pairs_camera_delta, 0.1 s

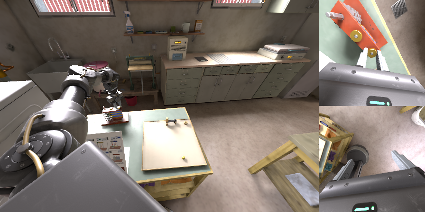R 612 275 209, 0 75 66, 82 38 -43, 110. L -333 7 895, 0 75 67, 66 -50 56, 25. Base. Head 35 41. Camera 1546, 0 -75 -66

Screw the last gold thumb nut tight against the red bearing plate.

R: position x=+0 y=-1 z=+0 | L: position x=+0 y=+0 z=+0 rotation rx=+0.0 ry=+20.8 rz=+18.7 grip=-25 | base forward=+0 left=+0 turn_left=+0.0
